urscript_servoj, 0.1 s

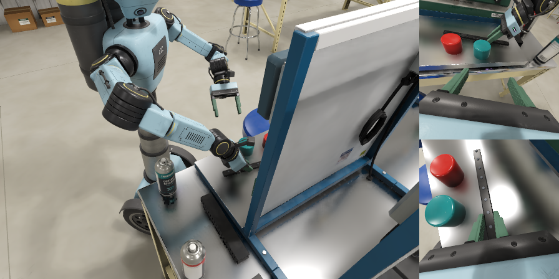R joints -62 129 30 101 -88 12 14, 535 -292 52, 52 34 -79, 54 -84 -1, 21. L joints 51 23 -64 118 -137 58 19, 417 -85 118, 38 -74 -56, -89 -45 -1, 86. Torso joints 325. Camera 530 -920 793, -16 69 -71, 97 24 2
servoj([-1.0877, 2.2594, 0.5158, 1.7691, -1.5303, 0.2174, 0.2427]) # right
rq_move(206) # right
servoj([0.8882, 0.4077, -1.1257, 2.0530, -2.3866, 1.0102, 0.3264]) # left
rq_move(55) # left
set_torso([0.325])

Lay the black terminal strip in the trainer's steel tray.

servoj([-1.0869, 2.2637, 0.5122, 1.7696, -1.5338, 0.2212, 0.2528]) # right
rq_move(254) # right
servoj([0.8883, 0.4078, -1.1257, 2.0519, -2.3856, 1.0092, 0.3255]) # left
